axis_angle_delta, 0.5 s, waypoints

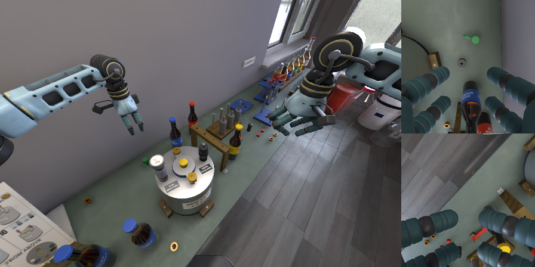R 436 -260 1071, 0 0 -100, 2 100 0, 16, tips 18 -16 109, 19 17 109, -19 16 109, -19 -16 109. L 550 260 994, -1 -1 -100, 81 59 -2, 38, tips 19 27 131, 19 -27 131, -19 -27 131, -19 27 131. Base. Head 0 45. Camera 135 0 1371, 70 0 -71, 0 -100 0

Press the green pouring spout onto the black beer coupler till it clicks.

right position: 0.0 0.0 0.0; rotation: 0.32 0.94 0.07 0.1; gripper: 1.7; thumb: 0.0 0.0 0.0; index: 0.0 0.0 0.0; middle: 0.0 0.0 0.0; ring: 0.0 0.0 -0.1
left position: 1.6 1.2 -12.5; rotation: 0.06 -0.03 1.00 11.4; gripper: 3.8; thumb: 0.0 0.0 0.0; index: 0.0 -0.1 0.0
base: 0.0 0.0 0.0
